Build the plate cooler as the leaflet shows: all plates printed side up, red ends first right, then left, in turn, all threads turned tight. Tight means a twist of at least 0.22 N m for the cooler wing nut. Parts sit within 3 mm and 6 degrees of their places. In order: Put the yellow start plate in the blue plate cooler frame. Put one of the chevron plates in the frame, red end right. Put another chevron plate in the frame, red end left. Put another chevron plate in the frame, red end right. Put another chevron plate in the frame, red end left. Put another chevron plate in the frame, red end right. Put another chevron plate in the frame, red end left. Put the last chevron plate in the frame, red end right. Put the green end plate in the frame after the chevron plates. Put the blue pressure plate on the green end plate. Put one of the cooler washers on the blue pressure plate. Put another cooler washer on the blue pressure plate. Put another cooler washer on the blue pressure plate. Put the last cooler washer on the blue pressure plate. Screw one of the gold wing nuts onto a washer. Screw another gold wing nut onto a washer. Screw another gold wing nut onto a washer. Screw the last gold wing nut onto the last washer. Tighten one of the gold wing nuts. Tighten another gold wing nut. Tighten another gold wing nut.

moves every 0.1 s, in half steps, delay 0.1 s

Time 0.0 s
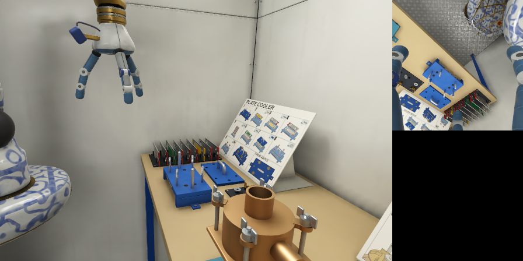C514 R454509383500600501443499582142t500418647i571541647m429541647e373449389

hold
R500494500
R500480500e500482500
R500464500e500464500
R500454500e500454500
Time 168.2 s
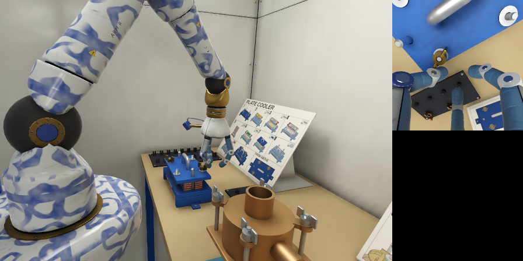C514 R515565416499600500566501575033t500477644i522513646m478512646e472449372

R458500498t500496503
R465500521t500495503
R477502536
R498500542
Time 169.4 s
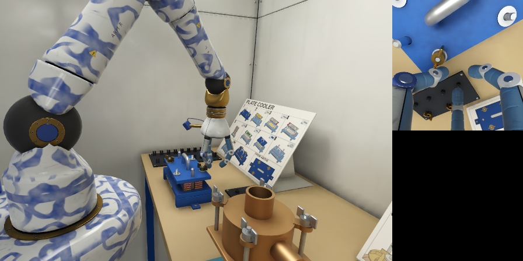C514 R515565417499600500566501575033t500478645i522513646m478513646e472449373

R458500494t500495502
R462500518t500494502
R473500535t500495502
R496500543
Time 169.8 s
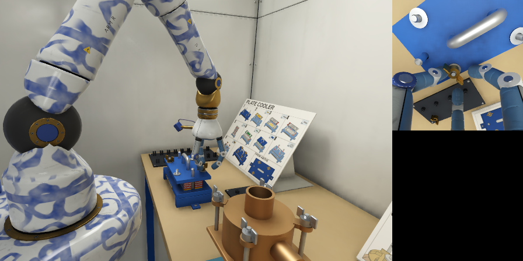C514 R508565414499600500566501575035t500475646i522513646m478513646e468447371

R516500539
R533500526
R542502506t500504498
R539500484t500506498
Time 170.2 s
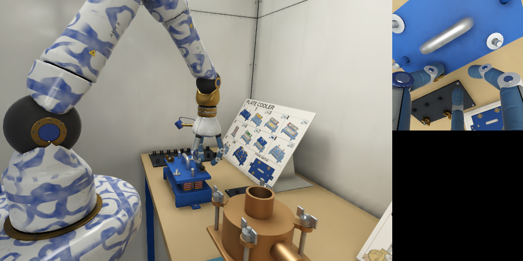C514 R509565422499600499566501575039t500469648i522513646m478513646e470449375

R533500463t500506498
R510500455
R485502457
R467502472t500497501
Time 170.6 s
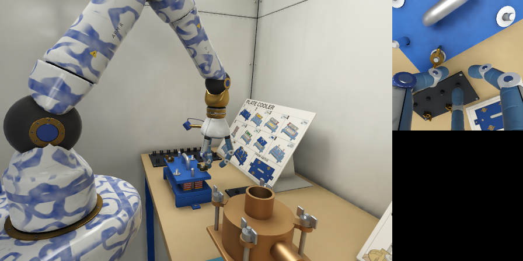C514 R515565417499600500566501575033t500478645i522513646m478513646e472449373

R459500489t500495502
R460500514
R470500532t500495502
R492500542t500496501
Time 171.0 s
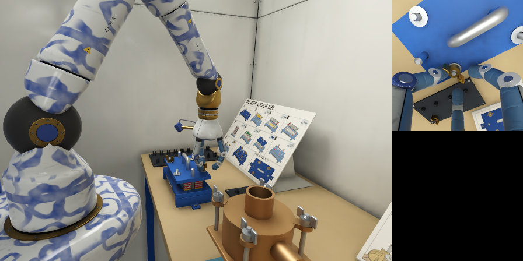C514 R508565414499600500566501575035t500476646i522513646m478513646e468447371

R513500542
R530500529
R541502511t500504499
R540500488t500506498
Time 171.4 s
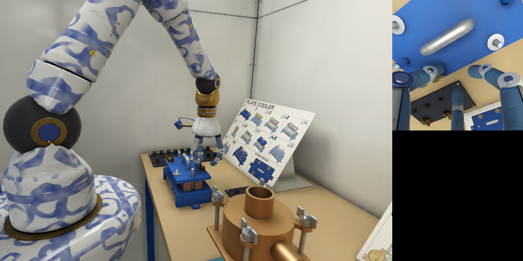C514 R509566422499600499566501575040t500468648i522513646m478513646e470449375

R536500468t500507498
R524500470
hold
R501502496499498498500
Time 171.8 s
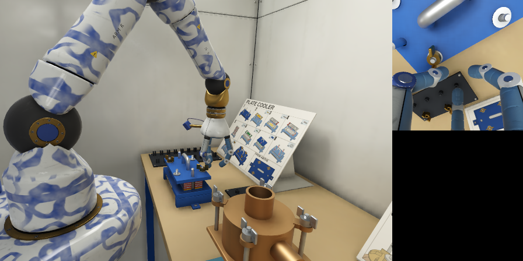C514 R515565419499600500567501575033t500478645i522513646m478513646e473450374

Rt500497501
Rt500496502
R501500496t500498502i498499500m501499500
R501490498t500499501i497498499m503498499
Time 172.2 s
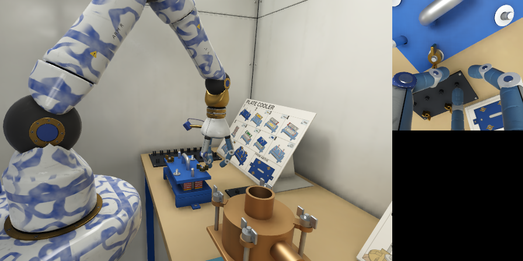C514 R515565419499600500566501575033t500478645i522513646m478513646e473450374

R502478499t500506498i489494496m511494496
R504462501500496500500t500513494i482490491m518490492
R510458499500492500500t500512495i485491493m515491493
R531482491500478500500t500493503i507504504m493504504
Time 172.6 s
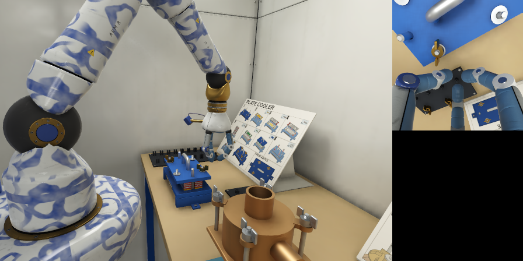C514 R516560419499600500565501576008t500486642i509506641m490506641e471449373

R551514483500460500500e540518488
R574538474500442500500
R590546465500428500500
R599550460500420500500
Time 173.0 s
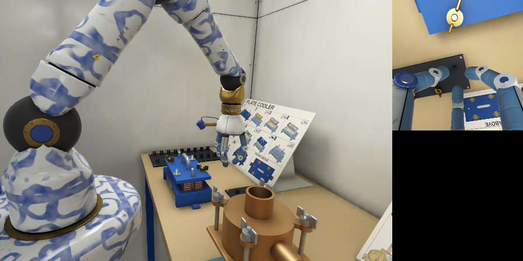C514 R528563414499600500536501593029t500477647i519511647m481511646e478452370

R601552459500418500500i501501500
R592548464502424499500
R579544470501436498500
R558542478501454498500
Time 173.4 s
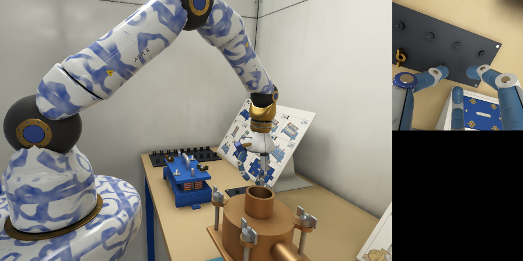C514 R548574407498600500480500598031t500476647i520512647m480512647e495464365

R536538487499472498500
R517522493499486498500
R504508499
hold
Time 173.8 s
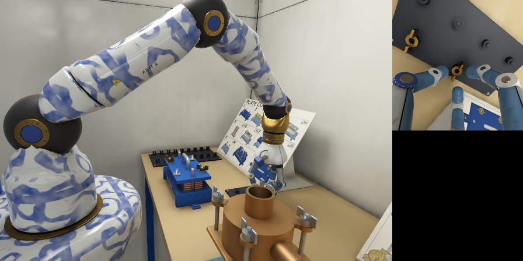C514 R555580404498600500462500593031t500476647i520512647m480512647e502472363

hold
R500498500
hold
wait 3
R498506501
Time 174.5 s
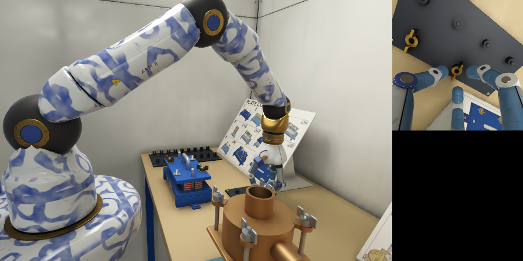C514 R555580404499600500462500593031t500476647i520512647m480512647e502472363

R498514501
R500524500500498500500
R500526500
R501522502
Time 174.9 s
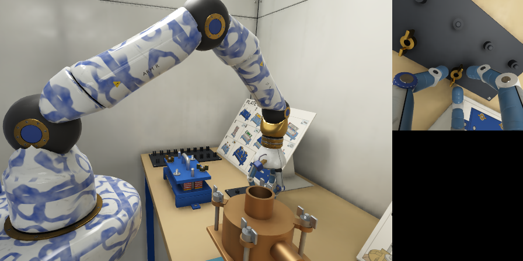C514 R555584404499600500462500592031t500476647i520512647m480512647e503473364

R500514500
R500506500
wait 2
Rt500505500i496497500m504497500
hold
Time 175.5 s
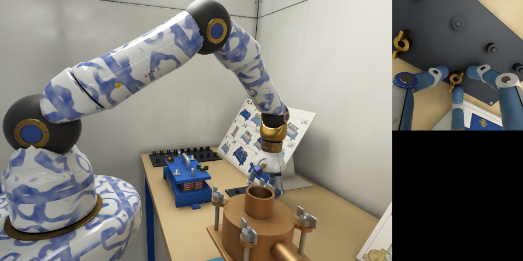C514 R555586404499600500461500592031t500476647i520512647m480512647e504475364

Rt500505500i496497500m504497500
Rt500505500i495497500m504497500
Rt500505500m504498500
R500502500t500505500i495497500m504498500
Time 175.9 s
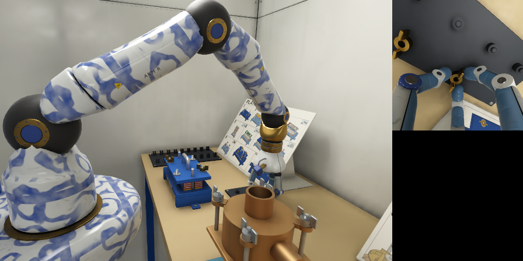C514 R555586404499600500461500592020t500482647i516509647m484509647e504475364

Rt500500499i499500500m505497500
Rt500500499m505497499
Rm506496499
Rt500503499i497498499m503498499
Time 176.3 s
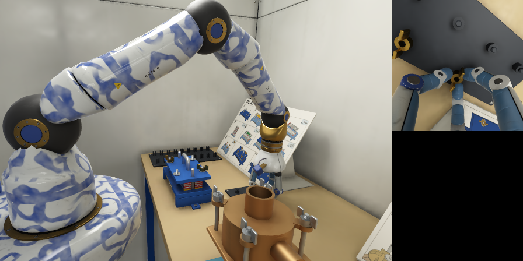C514 R555586404499600500461500592016t500483647i514508647m487508647e503475364

R499502498500500500500t500507498i492495497m505497497
Rt500508497i491494495m506497496
R500500500t500507497i492495496
R500494500i493494496
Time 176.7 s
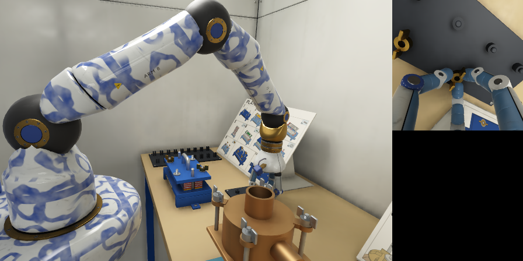C514 R555586404499600500461500592013t500484647i513508647m489507647e503475364

R493470504500504500500
R480438510500508500500
R459428523500516500500
R438442535500526500500
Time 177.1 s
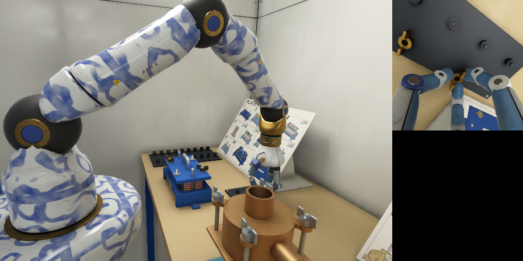C514 R553580405499600500464500593013t500484647i513508647m489506646e501470364

R420456547500534500500
R406460555501540502500
R400462557501544502500
R398462558499544502500
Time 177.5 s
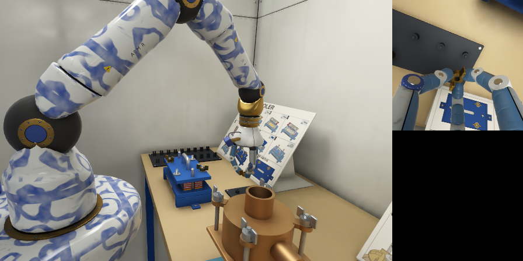C514 R537569415500600500487500599013t500484647i513508647m489506646e489459368

R398462558499544502500
R400462557501544502500
R402464555501542502500
R411470550501538502500
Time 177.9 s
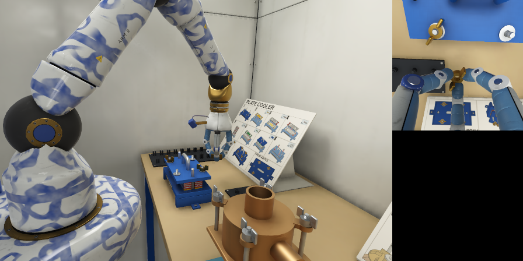C514 R516561427500600500520500598013t500484647i513508647m489506646e475451374

R427482543500530500500
R447500531500522500500
R468512518501514502500i493493496m506498498
R486516508
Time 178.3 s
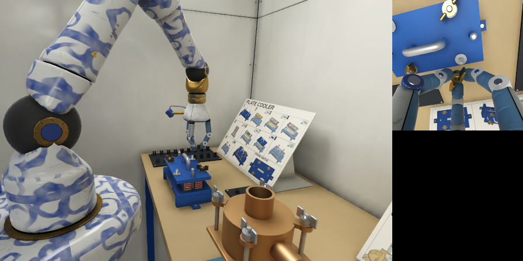C514 R500557436500600500542500591013t500484647i513508647m489506646e466448377

R496512501
R500504500500500500500
hold
hold
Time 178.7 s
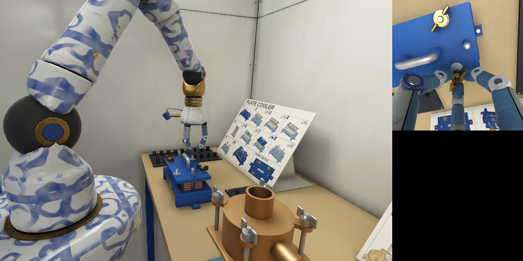C514 R498560437500600500544500590013t500484647i513507647m489507647e466449379

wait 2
R500502500
R502504499
R502506499
R501508498
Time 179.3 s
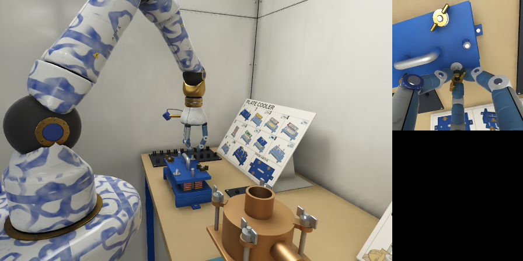C514 R498560437500600500544500590013t500484647i513507647m489507647e467449379

R501510498m504497497
R502512499
R500514500
R500516500
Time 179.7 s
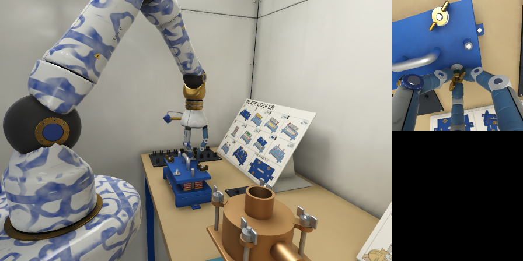C514 R499563436500600500544500590013t500484647i513507647m489507646e468450380

R500514500
R500510500
hold
Rm504498498
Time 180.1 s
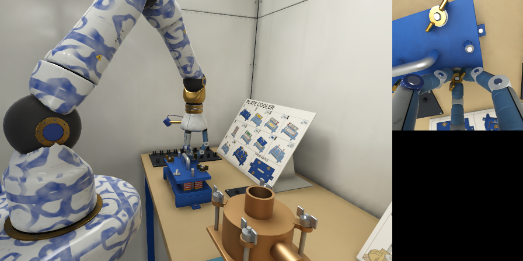C514 R498566436500600500544500590013t500484647i513507647m489506646e468451381

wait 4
R500502500
hold
R500502500
Rm504499499
hold
Rt500505498i494495497m503499499
Rt500502499i498498499m501499499
Rt500499500i501500500m500500499
R500500500t500499500i501501500m499501500
Rt500498500i502501500m498501500
Rt500498500i502501500m498501500
Rt500494500i506503500m494503500
Rt500492500i509504500m491505500
Rt500494500i507504500
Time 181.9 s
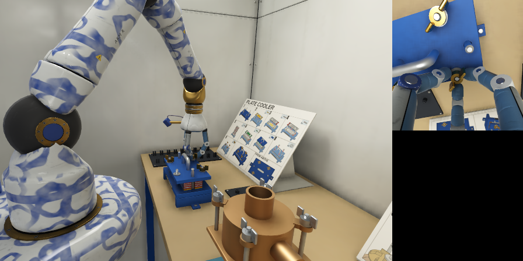C514 R498566437500600500544500590020t500480647i516509647m486508646e468451381

Ri504502500
hold
hold
hold
R502498508
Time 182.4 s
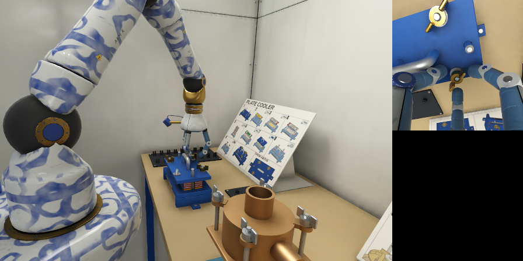C514 R498566437500600500544500590035t500474647i522513647m478513646e468451381

R501496518
R491496526
R483498532
R493500538
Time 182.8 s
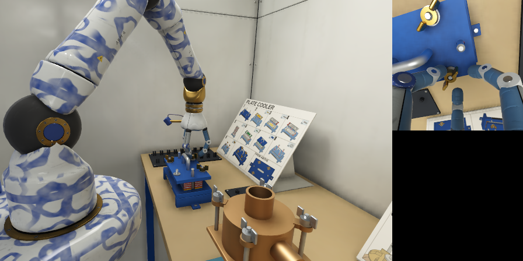C514 R498565440499600500544501590036t500473647i522513647m478513646e469452383

R513500538
R533500526
R540502509t500504499
R540500486t500505498
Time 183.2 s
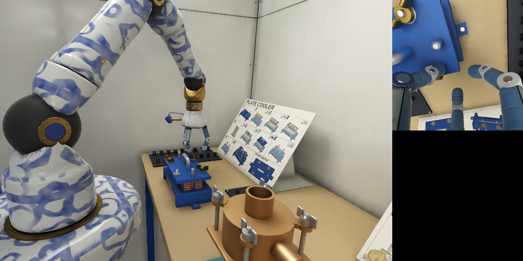C514 R499565447499600499544501590037t500471648i522513647m478513646e470456387

R532500467
R512500457
R489502457t500498501
R470500469t500496502
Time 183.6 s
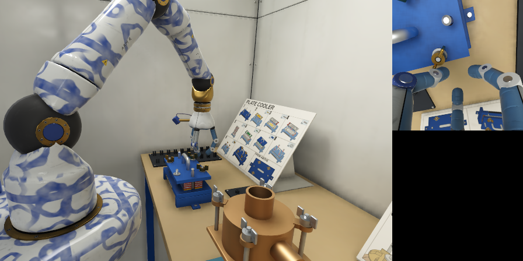C514 R505565442499600500544500590032t500479645i522513647m478513646e472455384

R459500487t500494502
R457500511t500494502
R466502531t500495501
R487502541
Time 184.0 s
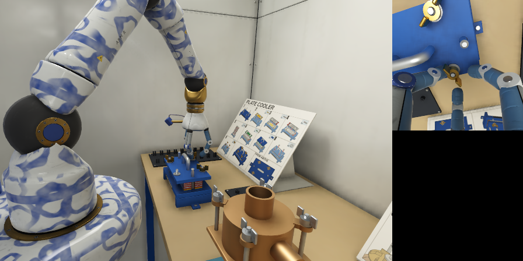C514 R499565439500600500544500590035t500474646i522513647m478513646e469452382

R508500541
R528500529t500503500
R539500513t500505499
R543500489t500506499
